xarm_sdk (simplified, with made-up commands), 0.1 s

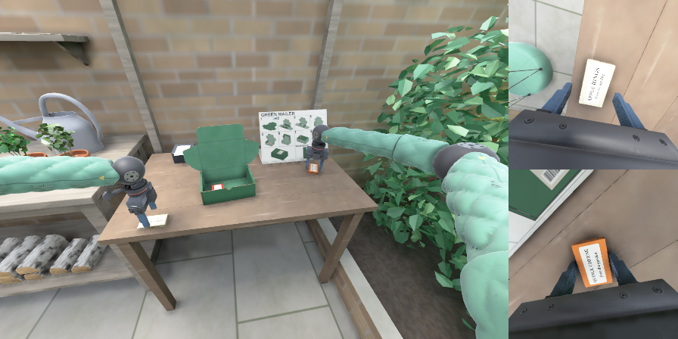R 926 -470 815, 0 0 -100, -42 -91 0, 59. L 662 312 854, 0 2 -100, 100 2 0, 76. Base. Head -9 34. Camera 151 -13 1384, 81 -12 -57, -15 -99 0
right.set_servo_cartesian([926.4, -470.4, 814.9, 179.9, 0.0, -25.0])
right.set_gripper_position(453)
left.set_servo_cartesian([661.7, 311.6, 853.7, 179.7, -1.1, 91.4])
left.set_gripper_position(584)
base.move(0.0, 0.0, 0.0)
head.move(-8.5, 34.3)

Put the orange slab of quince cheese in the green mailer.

right.set_servo_cartesian([926.4, -470.4, 815.0, 179.9, 0.1, -25.0])
right.set_gripper_position(442)
left.set_servo_cartesian([661.7, 311.3, 853.8, 179.8, -1.0, 91.4])
head.move(-8.5, 34.4)
